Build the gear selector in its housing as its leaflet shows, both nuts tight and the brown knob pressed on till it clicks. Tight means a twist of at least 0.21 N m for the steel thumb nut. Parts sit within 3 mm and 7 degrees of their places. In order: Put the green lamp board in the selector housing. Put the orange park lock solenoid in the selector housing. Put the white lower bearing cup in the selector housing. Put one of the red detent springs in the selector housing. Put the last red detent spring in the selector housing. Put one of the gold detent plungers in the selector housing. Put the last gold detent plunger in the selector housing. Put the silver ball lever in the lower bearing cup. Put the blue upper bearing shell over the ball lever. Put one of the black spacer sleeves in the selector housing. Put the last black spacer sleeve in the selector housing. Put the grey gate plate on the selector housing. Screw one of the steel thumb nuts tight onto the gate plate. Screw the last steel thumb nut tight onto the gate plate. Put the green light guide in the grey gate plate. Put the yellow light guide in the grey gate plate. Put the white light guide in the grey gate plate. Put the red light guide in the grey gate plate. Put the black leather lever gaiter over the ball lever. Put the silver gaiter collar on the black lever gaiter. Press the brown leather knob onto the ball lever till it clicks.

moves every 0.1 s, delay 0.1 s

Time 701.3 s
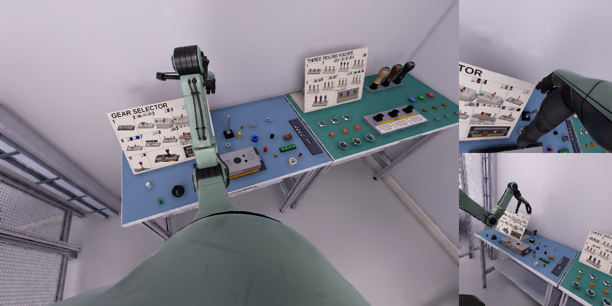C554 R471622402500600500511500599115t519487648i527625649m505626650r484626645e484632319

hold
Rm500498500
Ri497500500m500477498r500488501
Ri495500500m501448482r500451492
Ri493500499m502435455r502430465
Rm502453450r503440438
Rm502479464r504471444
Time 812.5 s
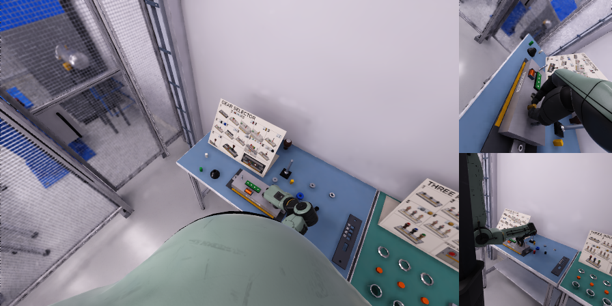C554 R551725339513596525432490572001t519543648i521572650m508554576r487551567e504665249

Rt501487500m500498508
Rt501488501i499504501m500496507r500499506
Rm500499507r500499507
Rt502494501i500498500m499500506
R500497500t502495501m499502504r500499504
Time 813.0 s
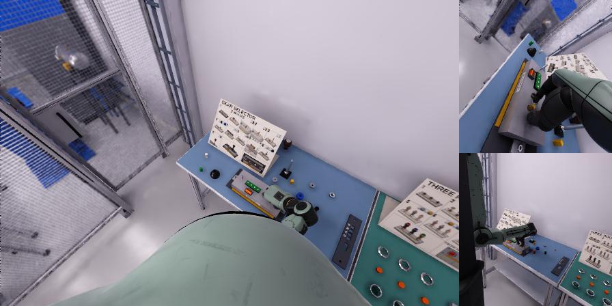C554 R551724339513596525432490572015t519532648i520580650m508551584r487549575e504665249

R500490500m500500503
R501479501t500501501r500500501
R502467503500501501500t499505500m500500501
R507461512499505502500
R515461524497511503500
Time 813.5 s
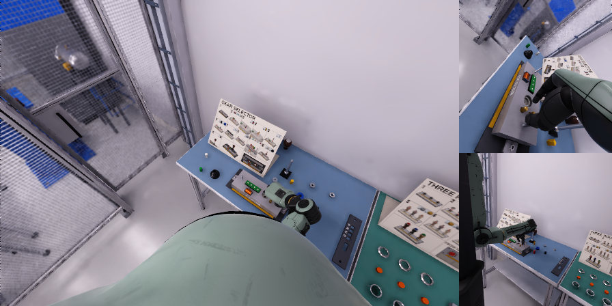C554 R551715339513596525432490573017t520530649i520579650m508552589r487548579e504665249

R522467534496516505500t500502500
R526474541496518506500
R527480544496519506500
R528483544497520506500
R529485544498520506500
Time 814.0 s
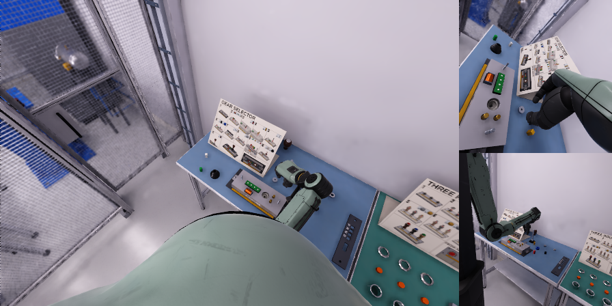C554 R563699357509599514457491590013t520533649i520579650m508552589r487548580e517662263

R529486544499520506500
R527489541499520506500
R524493536500518506500
R518499527500513504500
R511507515500508501500
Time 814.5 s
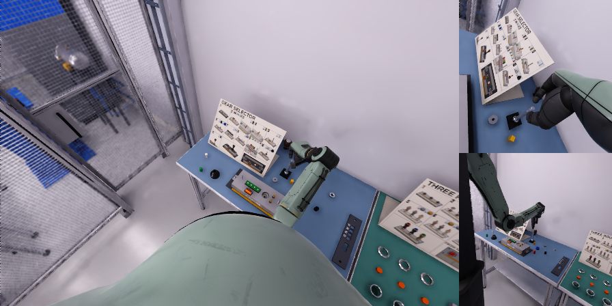C554 R577692380500600508494492599013t520534649i520579650m508552589r487548580e530654281

R504509506501504500500
R501507501
hold
hold
hold
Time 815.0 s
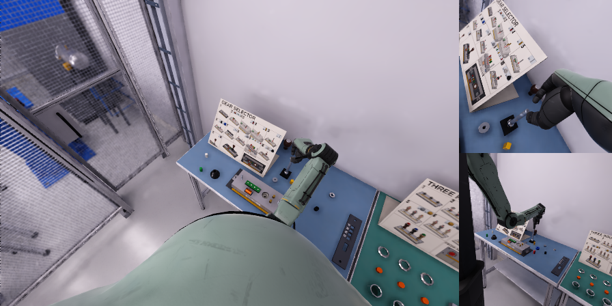C554 R581695385499600508501492600013t520534649i520579650m508552589r487548580e532652284

hold
hold
hold
R500506500
R500513500
R500515500
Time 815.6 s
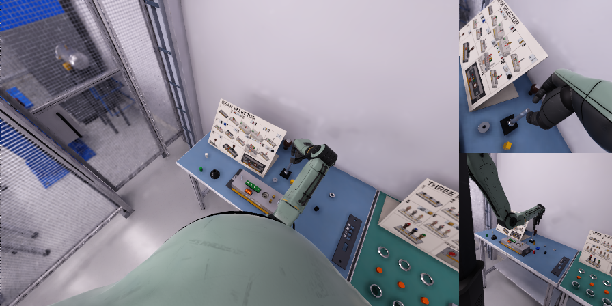C554 R581697385499600509501491600013t520534649i520579650m508552589r487548580e531653284

R500514500
R500513500
R500512500
R500508500
hold
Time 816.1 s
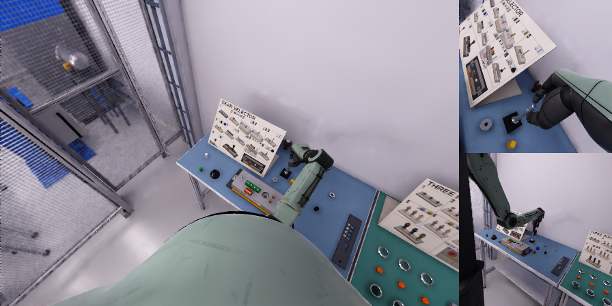C554 R581705385499600508501492600013t520534649i520579650m508552589r487548580e531653283

R500501500
hold
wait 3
Rt500504500i501496500
Rt500505500i501495500
Rt500505500i501495500
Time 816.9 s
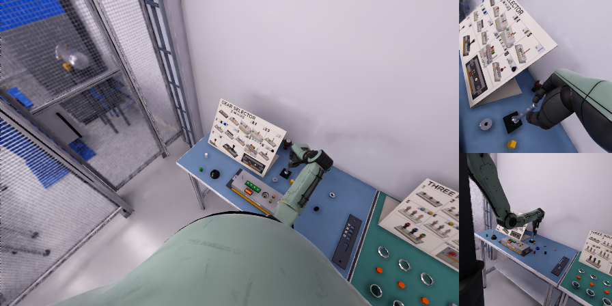C554 R581705385499600509501491600012t520534649i521578650m508552589r487548580e531653283

Rt500505500i500495500
Rt500505500i500495500
Rt500505500i500495500
Rt499500500
Rt500505498i501495498m500500499r500500499
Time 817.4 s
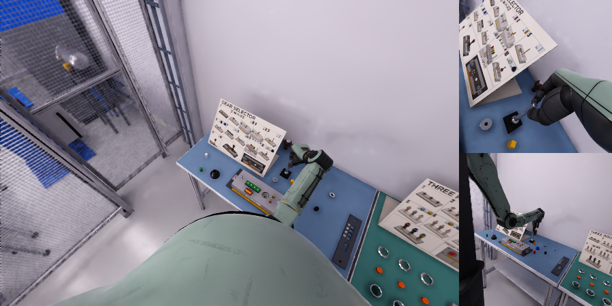C554 R581705385499600509501491600002t520541649i521571651m508552589r487548580e531653283

Rt501510496i502490496m500500496r500500497
Rt501516495i502487495r500500496
Rm500500496
Rm500500496r500500497
R500495500t502513496m500500496r500500497
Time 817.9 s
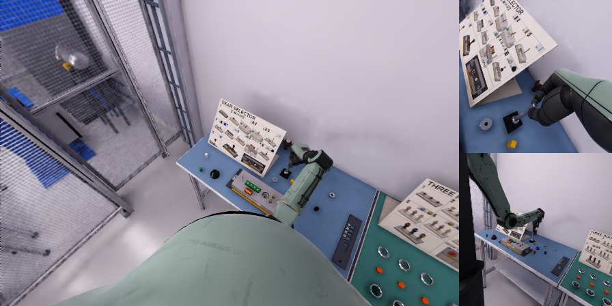C554 R581705385499600509501491600000t519542648i522570650m508553585r487548576e531653283

R500489500m500500496r500500497
R497480497500499500500m500500496r500501497
R492470492500498500500r500501497
R483471482500497500500m500500497r500501497
R472480470500495500500m500501497r500501497
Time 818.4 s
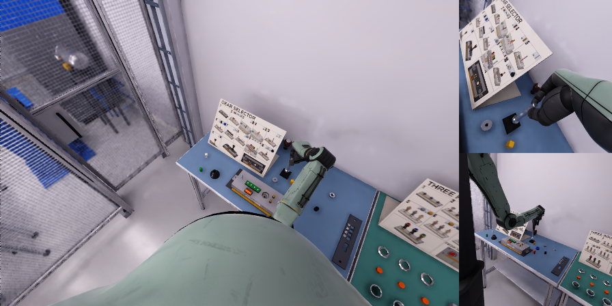C554 R579697383499600509500491600000t519542648i522570650m508553579r487549571e530654282

R465490462500493500500
R463493460500492500500
R463495460499493501500m500500499r500502499
R463496461499493501500
R465497463499493501500
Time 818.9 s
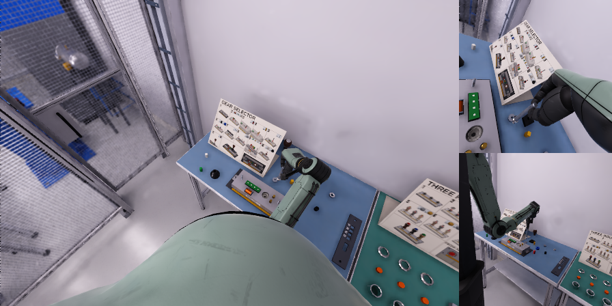C554 R561690364500600509488491599000t519542648i522570650m508554577r487551568e517662266

R469498467499493501500
R476502475499495501500
R486507485499497501500
R493508492
R498505497
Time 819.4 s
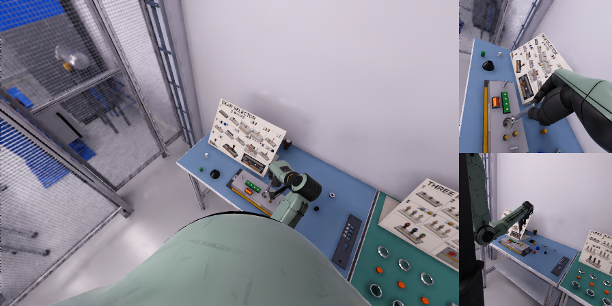C554 R547691349499600509479491597000t519542648i522570650m508554576r487552568e507665253

R499502500
hold
R500500500
hold
hold
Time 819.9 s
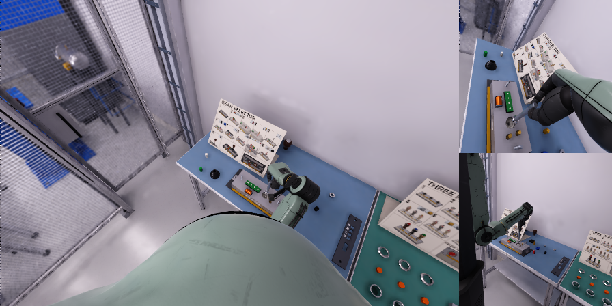C554 R546692348498600508478491597000t519542648i522570650m508554576r487552568e506665252

hold
R500500500
R500502500
R500503500500500501500
R501504499
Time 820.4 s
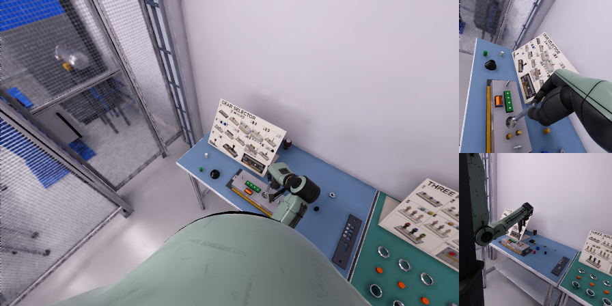C554 R546693348498600508478491597000t519542648i522570650m508554576r487552568e506665252

R501504500
R500504500499500500500t503513496i502488496
R500504500
R500505500
R500505499
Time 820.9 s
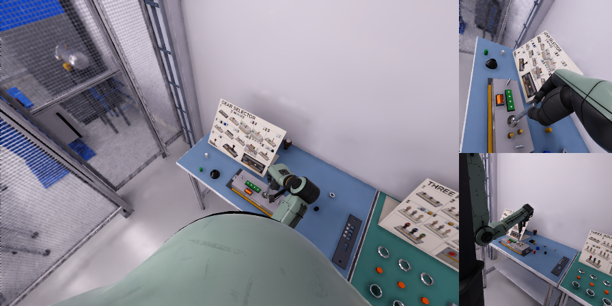C554 R547696348497600508479492597000t520542648i522570650m508554576r487552568e506665252

R500505499
R500505500
R500505500
R500504500
R500504500
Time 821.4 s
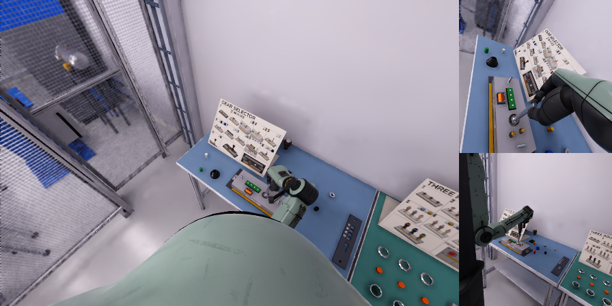C554 R547699348497600508479492597000t520542648i522570650m508554576r487552568e505665252

R500505500
R500505500
R500505500
R500505500
hold
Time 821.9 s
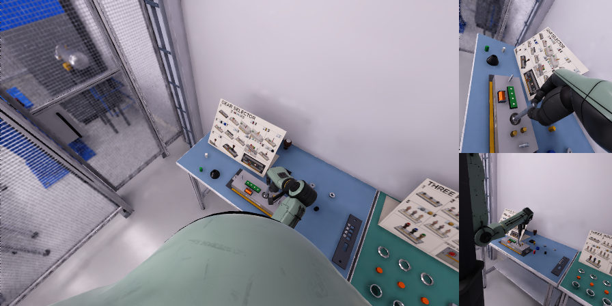C554 R547702348497600508479492597000t520542648i522570650m508554576r487552568e505665251

R499501500
hold
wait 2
Rt501507498i501494498
Rt501500500i500499500
Rt500499500i500501500
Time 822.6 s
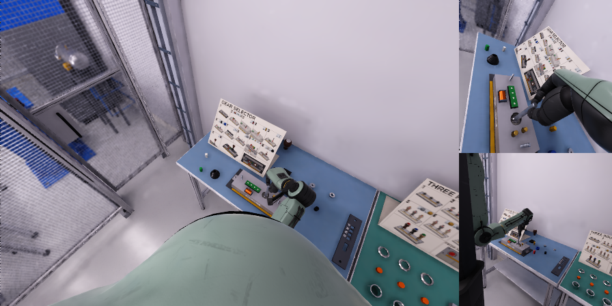C554 R546703348497600508479492597001t520542648i522570650m508554576r487552568e505665251

hold
Rt500499500i500501500
Ri500501500
Rt500495500i499505500m500500501r500500501
Rt500492500i499509500m500500502r500498505
Rt499489500i498511500m500499508r500499506
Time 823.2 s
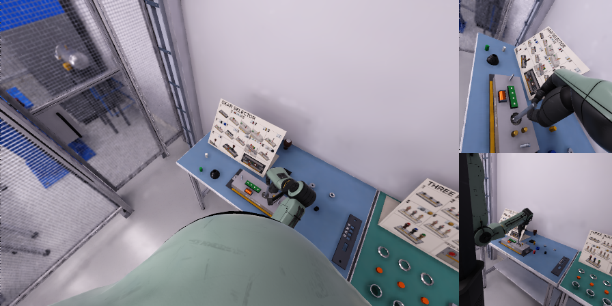C554 R546703348497600508479492597007t520538649i521574650m508554576r487552568e505665251

Rt500489500i499512500m500499506r500499506
Rt500489500i499510500m500497506r500499506
Rt500493500m500498505r500498505
Rm500500506r500498504
hold
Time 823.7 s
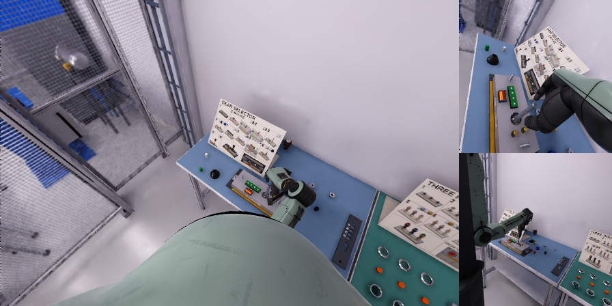C554 R546703348497600508479492597028t519523649i520589650m508551586r487549578e505665251

hold
Rr500500501
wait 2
R500496500
R500489500
R505482500500502501500
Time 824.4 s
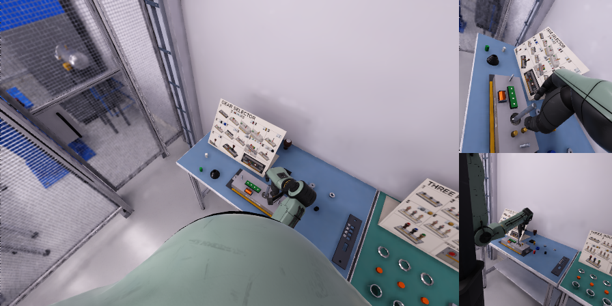C554 R546702348497600508479492597030t519522649i519590650m508552589r487548580e505665251

R513476500500505503500
R526483501499510505500
R541498502498517508500
R550511502498522510500
R553517501499523511500
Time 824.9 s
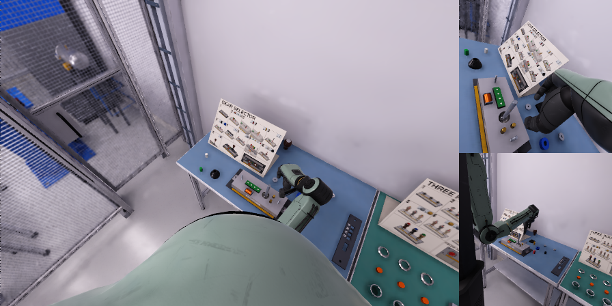C554 R560695349488599508499492600030t519522649i519590650m508552589r487548580e511664256

R553520501500522510500
R552522500501521509500
R547528500501520508500
R541535500502519507500
R531539500502515505500
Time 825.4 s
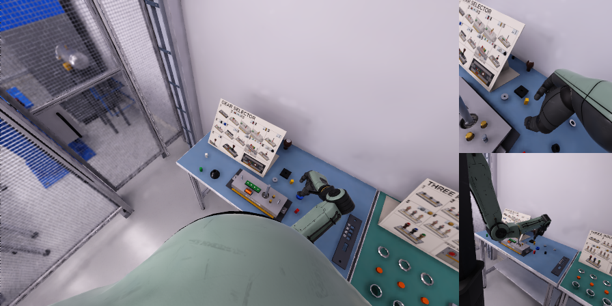C554 R587708349473595516539496592030t519522649i519590650m508552589r487548580e523661262

R518540500501509502500
R507534500501504500500
R502527500
R500517500500501498500
R499508500
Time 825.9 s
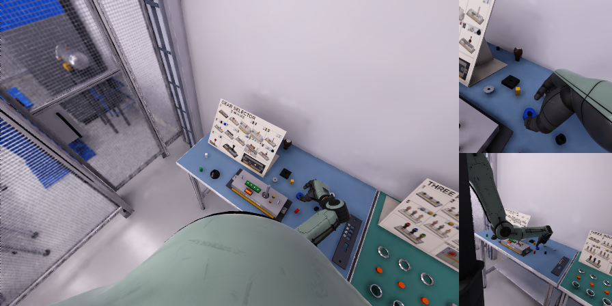C554 R594726350471593521550496587030t519522649i519590650m508552589r487548580e529660264

R499503500
R500501500
hold
R500500500
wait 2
R500507500
R500514500
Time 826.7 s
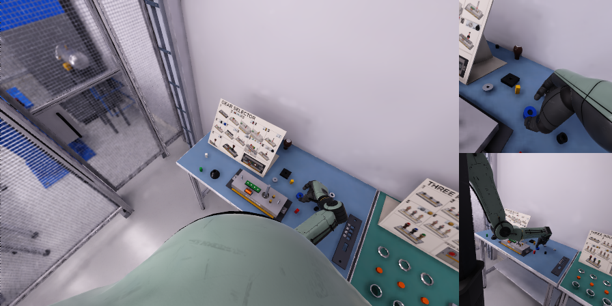C554 R594727349472594521550496586030t519522649i519590650m508552589r487548580e528660264

R500515500
R500513500
R500508500
R500503500
R500501500
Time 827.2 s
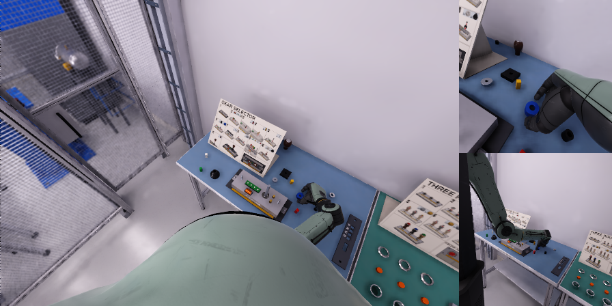C554 R594734350472594521550496586030t519522649i519590650m508552589r487548580e530659265

hold
hold
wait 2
Rt500504500i500496500
Rt500506500i500494500
hold
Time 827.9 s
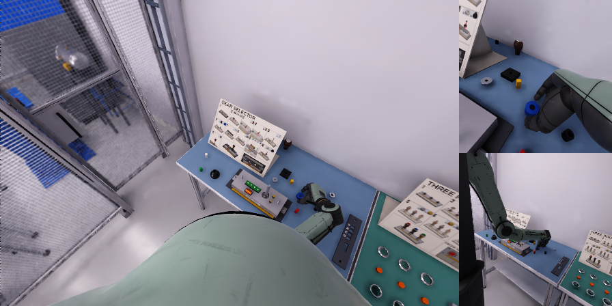C554 R594734350472594521550496586027t519524649i520588650m508552589r487548580e530659265

Rt500505500i500494500
Rt500504500i501494500
Rt500504500i501494500
Rt500505500i501494500
Rt500504499i500496499r500500499
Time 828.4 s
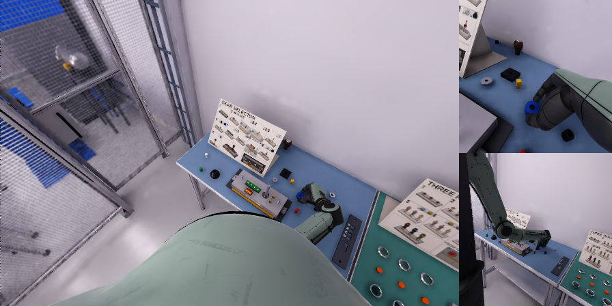C554 R594734350472594521550496586018t519530649i520581651m508552589r487548580e530659265

Rt501509497i501490497m500500497r500500497
Rt501515496i502485495m500500496r500500496
Ri502485496
Rt501516496m500500496r500500496
R500496500m500500496
